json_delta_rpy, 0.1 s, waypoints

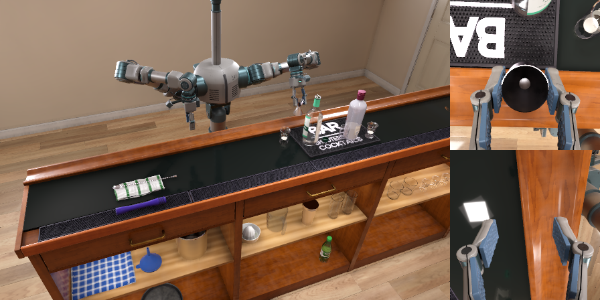R 339 -276 155, 0 0 -100, -99 11 0, 60. L 379 314 156, 48 -4 -88, -7 -100 1, 42. Base. Camera 1658 -669 1045, -73 32 -61, 40 92 0

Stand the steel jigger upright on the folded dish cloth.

{"right": {"position": {"x": 0.6, "y": 0.1, "z": -0.2}, "rotation": {"roll": 0.1, "pitch": 0.0, "yaw": 0.0}}, "left": {"position": {"x": 0.3, "y": 0.7, "z": 0.1}, "rotation": {"roll": 0.2, "pitch": 0.2, "yaw": -0.4}, "grip": 0.25}, "base": {"forward": -4.6, "left": -64.8, "turn_left": 0.0}}
